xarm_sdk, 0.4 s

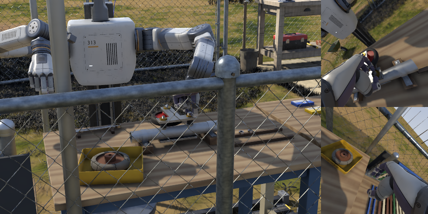R 609 -206 223, 0 0 -100, 100 0 0, 45, tips 15 17 124, 24 76 126, 6 77 125, -10 40 66, -21 39 59. L 577 272 102, 1 0 -100, 96 27 1, 9, tips 18 -30 107, 18 -63 108, 7 -44 63, -10 -42 56, -22 -42 51. Base. Camera 2090 -86 651, -94 16 -31, 17 98 -2
right.set_servo_cartesian([609.1, -205.7, 222.6, 180.0, -0.1, 89.8])
right.set_gripper_position(395)
right.move_thumb(14.7, 16.8, 124.1)
right.move_index(23.7, 76.2, 125.6)
right.move_middle(6.2, 76.7, 124.9)
right.move_ring(-9.8, 40.0, 65.9)
right.move_little(-21.3, 38.8, 59.3)
left.set_servo_cartesian([577.1, 272.0, 101.6, 179.6, -0.2, 105.8])
left.set_gripper_position(76)
left.move_thumb(18.0, -30.0, 106.7)
left.move_index(17.9, -63.2, 108.0)
left.move_middle(6.7, -44.0, 63.1)
left.move_ring(-9.8, -41.5, 56.0)
left.move_little(-22.0, -41.8, 50.6)
base.move(0.0, 0.0, 0.0)

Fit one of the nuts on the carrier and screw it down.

right.set_servo_cartesian([608.9, -205.1, 223.1, 179.9, 0.0, 89.8])
right.set_gripper_position(394)
right.move_thumb(14.8, 16.9, 124.2)
right.move_middle(6.3, 76.6, 124.9)
right.move_ring(-9.8, 40.1, 65.2)
right.move_little(-21.0, 38.9, 58.5)
left.set_servo_cartesian([578.4, 274.5, 101.9, 179.9, -0.1, 163.9])
left.set_gripper_position(99)
left.move_thumb(18.0, -29.0, 106.7)
left.move_index(17.2, -65.0, 107.5)
left.move_middle(6.7, -44.0, 65.1)
left.move_ring(-9.8, -41.5, 58.0)
left.move_little(-22.0, -40.8, 51.6)
